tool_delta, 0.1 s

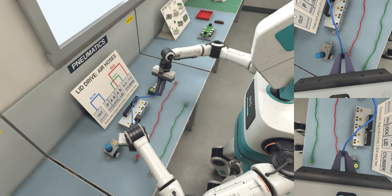R 22 828 769, -20 96 -19, -86 -8 50, 14. L -126 828 416, -16 95 28, 98 17 -1, 14. Base. Camera 932, -5 75 66, 100 7 0

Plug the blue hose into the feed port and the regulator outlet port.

R520504504497512505486 L503491501507512489486 B500500500
